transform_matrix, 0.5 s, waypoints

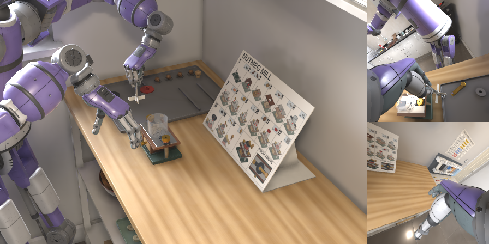R 457 -155 315, 0 0 -100, 100 0 0, 96, tips 15 -12 123, 21 106 124, 4 106 125, -13 107 122. L 271 337 174, -1 -1 -100, 41 91 -1, 0, tips 15 -36 124, 16 -54 126, 6 -45 63, -10 -43 56. Base. Camera 1050 -1219 1120, -31 79 -54, 93 36 0
right matrix: -0.001 1.000 0.000 0.457 1.000 0.001 -0.003 -0.155 -0.003 0.000 -1.000 0.315; gripper: 0.096; thumb: 0.015 -0.012 0.123; index: 0.021 0.106 0.124; middle: 0.004 0.106 0.125; ring: -0.013 0.107 0.122
left matrix: -0.913 0.408 -0.012 0.271 0.408 0.913 -0.005 0.337 0.009 -0.010 -1.000 0.174; gripper: 0.000; thumb: 0.015 -0.036 0.124; index: 0.016 -0.054 0.126; middle: 0.006 -0.045 0.063; ring: -0.010 -0.043 0.056
base: 0.000 0.000 0.000

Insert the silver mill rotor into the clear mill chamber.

right matrix: -0.001 1.000 0.002 0.457 1.000 0.001 -0.002 -0.154 -0.002 0.002 -1.000 0.315
left matrix: -0.972 -0.235 0.007 0.351 -0.235 0.971 -0.028 0.273 -0.001 -0.029 -1.000 0.209; thumb: 0.016 -0.045 0.121; index: 0.018 -0.044 0.123
